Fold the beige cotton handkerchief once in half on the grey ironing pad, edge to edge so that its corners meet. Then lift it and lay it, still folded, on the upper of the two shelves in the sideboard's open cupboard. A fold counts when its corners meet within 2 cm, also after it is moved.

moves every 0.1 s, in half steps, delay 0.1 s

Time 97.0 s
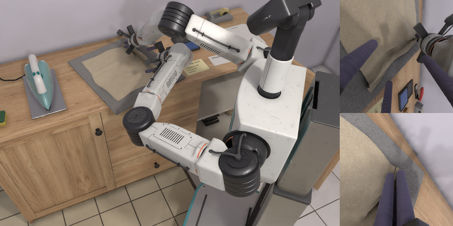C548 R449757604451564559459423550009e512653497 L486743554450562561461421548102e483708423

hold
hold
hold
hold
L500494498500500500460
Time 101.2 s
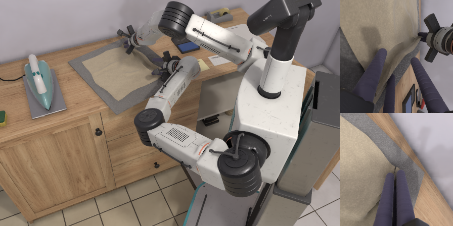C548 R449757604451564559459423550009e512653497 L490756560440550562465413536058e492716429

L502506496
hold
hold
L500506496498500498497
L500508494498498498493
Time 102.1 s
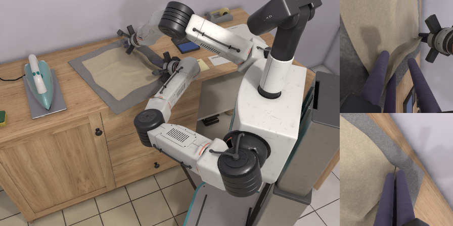C548 R449757604451564559459423550009e512653497 L490757559439550562465413536046e491716429

L498506492
L496506492498498500497
L496506492
L496506492500500500496
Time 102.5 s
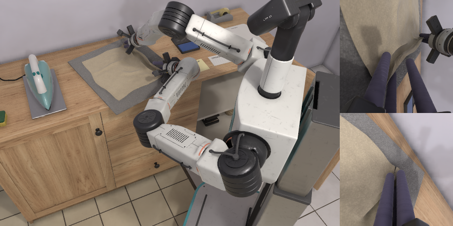C548 R449757604451564559459423550009e512653497 L489757558439550562465414536038e491716428

L496506492
L496506492498500500496
L496506492
L496506492498498500496
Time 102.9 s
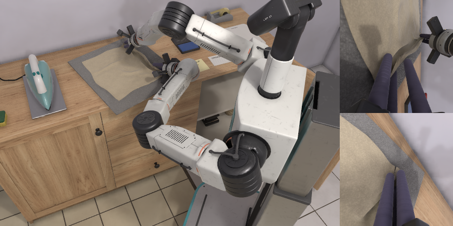C548 R449757604451564559459423550009e512653497 L489757557440550562465413536030e490717427

L496506492
L496506492500500500497
L496506492
L496506492498498500496
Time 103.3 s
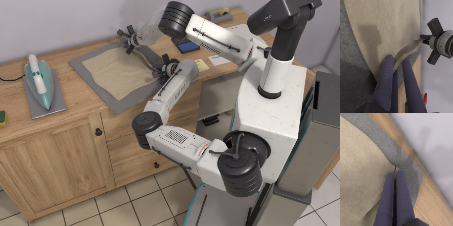C548 R449757604451564559459423550009e512653497 L488758557440550562465413535022e490717426

L498506492
L498506492498500500496
L496506492
L496506492500500500493
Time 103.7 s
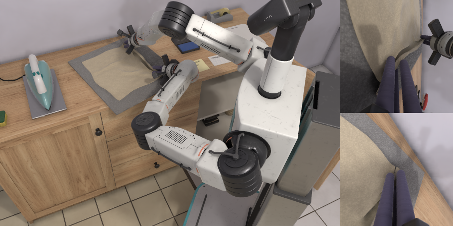C548 R449757604451564559459423550009e512653497 L488758556440550562465413536014e489717426

L496506490500498500493
L496504492498498498500
hold
hold
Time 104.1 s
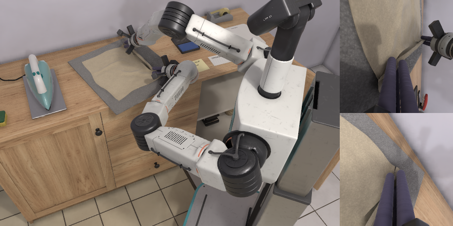C548 R449757604451564559459423550009e512653497 L488759555440550562465414536009e489717425

hold
R498490496 L494494494
R496484494 L490484494498500500500
R494480492 L488474493498502500500
R491478488 L488468491
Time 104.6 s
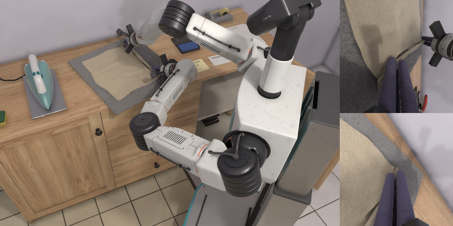C548 R448755603451564559459423550009e512651497 L486757555440551561465414537009e488716425

R485474485 L481462487500502500500
R479470479 L475460483500504498500
R473470473 L469462475498504498500
R469472471 L465464472498504498500
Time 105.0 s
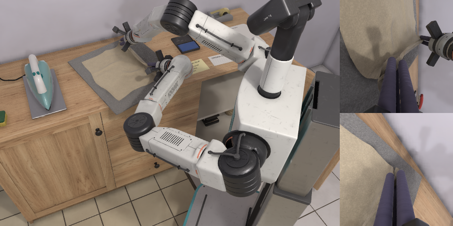C548 R444750600451564559459423550009e514647496 L481749552442552563465415538009e484713421

R465478468 L463472468
R462482466 L460480464498504500500
R460490464 L458490462498504500500
R460500466 L458498462500504498500
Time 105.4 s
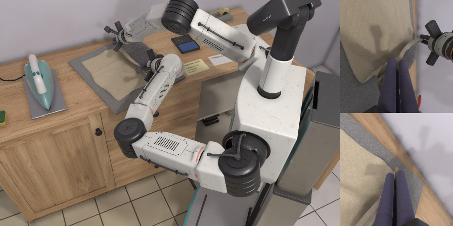C548 R435745593452564559459423550009e515645493 L472744545444553563465415541009e477710413

R459508468 L460510462500504498500
R461514472 L460516464498504500500
R465520476 L467524467
R471524479 L471530471
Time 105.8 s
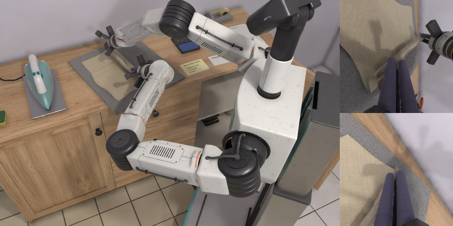C548 R426748587452564559459424550009e513648492 L463747537446555564466416542009e472712402

R477524485 L477530477
R483522489 L483528483
R488522493 L491526488
R492518494 L496520492
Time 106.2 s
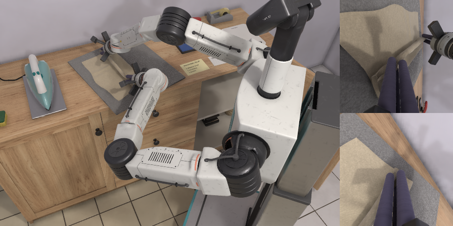C548 R421754585452564559459423550009e510654491 L458754533446555564466416543009e471716396

R498510496 L498510494
hold
hold
hold
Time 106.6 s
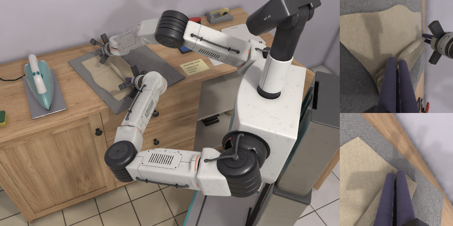C548 R420756584451564559459423550009e509657491 L457756532446555564466416542009e472718395

R502498498
hold
R498498494 L498498496
R490498490 L492498490
R485498489 L485498487502500498500
R485498489 L485498487
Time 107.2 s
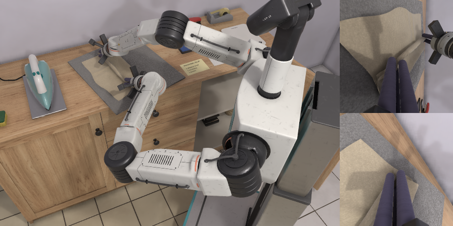C548 R418757583452564559459423550009e509658491 L456756531446555564466416542009e471718394

R485496489500500500504 L489496488500500500504
R492494492 L492494492500500500500
R494492494500498502513e501502518 L494494496500500500513
R494494496e501504520 L494494496
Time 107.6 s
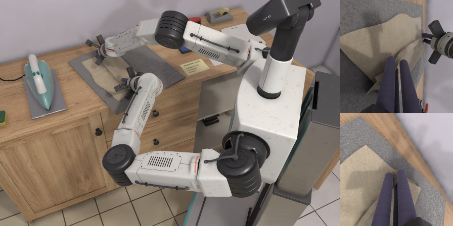C548 R415756582451564559459423550018e509659492 L453756530447555565465416542018e470718392

R492494494500500500506e501506516 L492492492500500500507
R490494490 L489492488
R485492485500500500503 L485492487500500500503
R481492481 L481494483
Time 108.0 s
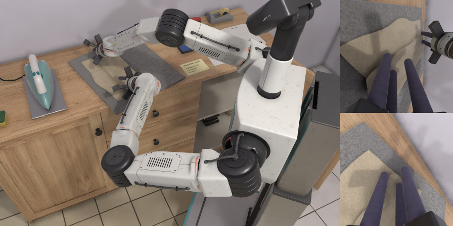C548 R412755581451564559459423550035e509658494 L451755528447555564465416542035e470718390

R483486483 L483486483
R491474486 L489474488
R504464498500500500493 L504466498500500500493
R516468509 L520468507
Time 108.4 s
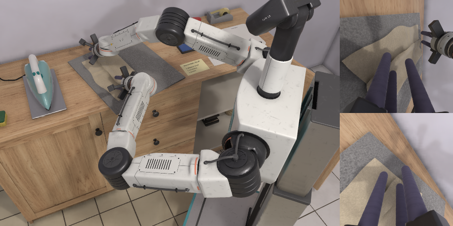C548 R409752578451564559459423550035e510657494 L447751525447555564465416542035e468716387

R525478519500500500490 L533478515500500500489
R529490523 L541490520
R533496527500500500496 L547496524500500500497
R535498526 L549498522
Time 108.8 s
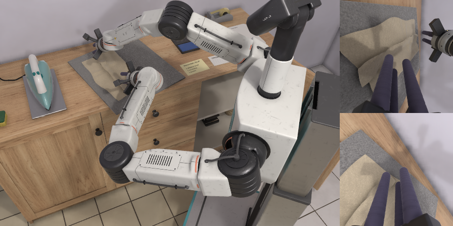C548 R414748582451564559459424550021e512652496 L455747529447555564465417542021e469713391

R535496526500500500497 L549498522500500500496
R533496527 L547496522
R531498525500500500497 L543498520
R529500521 L539498518
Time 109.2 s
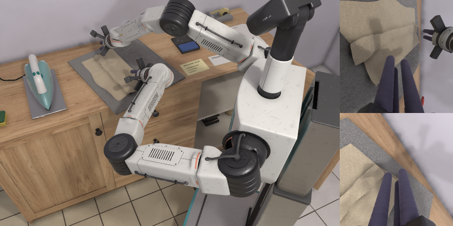C548 R422748589451565559459424550015e513649497 L465747534447555564465417542017e471713398

R521498513 L529498513
R510496504
L504496498502500500497
hold
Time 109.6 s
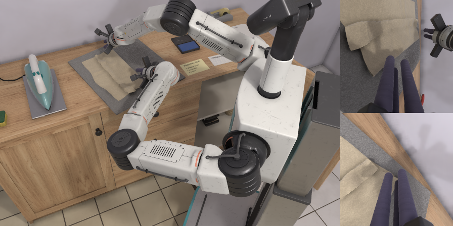C548 R425748591451565559459424550015e514649498 L470748537447555564465417542017e473713403

R502498498 L502498498
hold
hold
hold
hold
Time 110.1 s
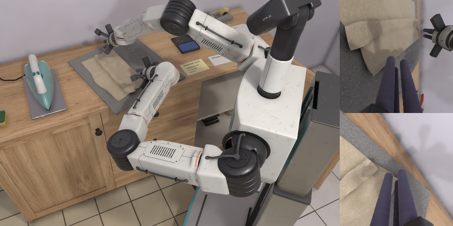C548 R425748592451565559459424550015e514649498 L470748537447555565465416542014e473713402

hold
hold
L500496496
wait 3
R498508494500500502500 L497510488498500502500
R494520492500500504500 L491522478498500504500
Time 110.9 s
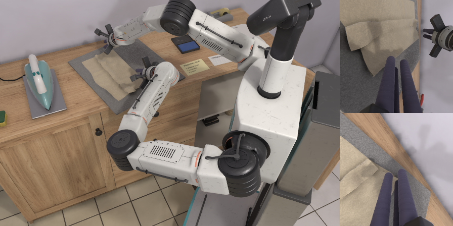C548 R425748591451565559459424550015e514649498 L470747537447555565465416542014e473713402

R492528490498500504500 L487528475498500504500
R490526490 L485528475498500504500
R496524494 L493526482
R500522496 L498524490
